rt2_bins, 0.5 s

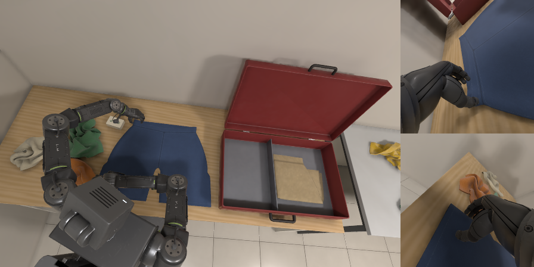R 162 255 823, 0 0 -100, -24 97 0, 42, tips 13 12 104, 18 66 105, 3 66 105, -10 67 102, -23 69 92. L 575 314 827, 0 0 -100, -58 82 0, 42, tips 13 -12 105, 18 -66 105, 3 -66 105, -10 -67 102, -23 -69 92. Base. Camera 122 -191 1965, 45 10 -89, 44 -89 12

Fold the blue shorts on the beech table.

0 127 129 110 128 128 128 123 128 128 128 128 128 128 128 128 128 128 128 128 128 128 128 128 128 110 128 127 127 122 128 128 128 128 128 128 128 128 128 128 128 128 128 128 128 128 128 128
